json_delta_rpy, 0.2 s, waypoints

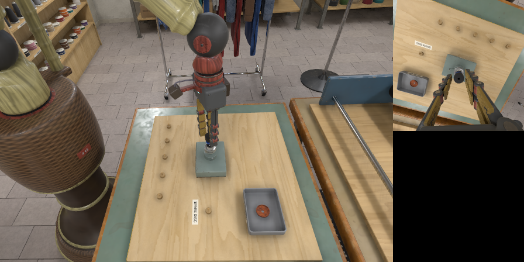R 669 97 136, 0 0 -100, -71 70 0, 36. Camera 864 -331 623, -34 62 -71, 90 43 -6

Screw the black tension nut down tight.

{"arm": {"position": {"x": 0.2, "y": 0.0, "z": -0.3}, "rotation": {"roll": 0.0, "pitch": 0.1, "yaw": 28.8}}}
